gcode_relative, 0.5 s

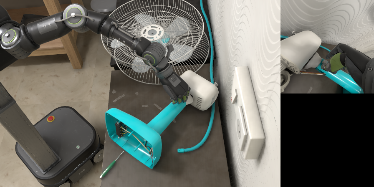R 394 -665 108, 1 6 -100, 5 -100 -6, 15, tips 16 29 114, 18 69 113, 7 50 69, -12 46 61, -26 44 56. Camera -128 -1172 1102, 34 51 -79, 72 -69 -13

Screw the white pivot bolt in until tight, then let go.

G91 G1 X2.8 Y0.0 Z-0.3 A-0.4 B13.5 C52.7 S14.8
M100 (ring) 0.1 -0.5 1.3
M100 (little) 0.1 -0.8 1.3
